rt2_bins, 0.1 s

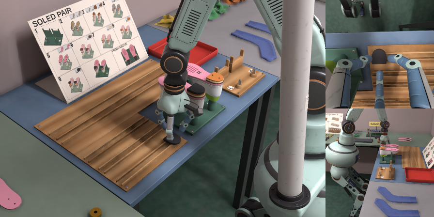R 294 129 48, 0 0 -100, 51 86 0, 42, tips 0 -29 146, 25 15 146, -25 15 146. Base. Camera -301 861 849, 52 -60 -61, -75 -66 1

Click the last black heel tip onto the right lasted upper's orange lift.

0 127 128 122 128 128 130 178 128 128 128 128 128 128 128 128 128 128 128 128
